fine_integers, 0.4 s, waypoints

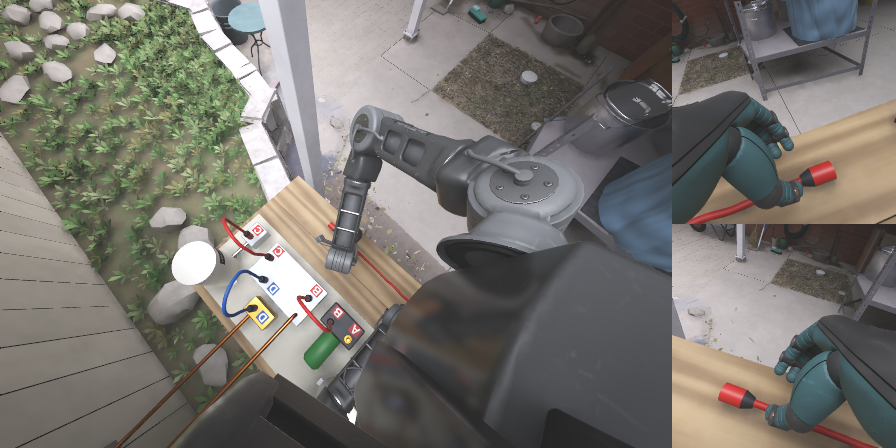R 279 -269 72, 36 -11 -93, -29 -96 0, 34, tips 15 22 124, 24 71 125, 6 71 125, -10 40 66. L -108 -150 71, -36 11 -93, 28 96 0, 35, tips 15 -22 124, 24 -71 125, 6 -71 125, -10 -40 66. Base. Camera 185 -46 900, 15 -28 -95, -88 -48 0
27910,-26878,7173,30003,-4431,5795,3416,1493,2206,12383,2375,7116,12523,611,7127,12489,-982,4025,6591,-10840,-15010,7076,-3943,-27266,-779,3458,1502,-2175,12390,2409,-7143,12525,596,-7122,12504,-983,-4025,6557,0,0,0

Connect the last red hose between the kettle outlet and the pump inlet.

31662,-27999,2189,30010,-4416,5780,3409,1484,2217,12383,2371,7111,12525,608,7117,12489,-980,4025,6601,-13096,-14236,2227,-4187,-27235,-847,3504,1515,-2142,12400,2405,-7135,12526,520,-7072,12455,-982,-4003,6491,-1,2,0
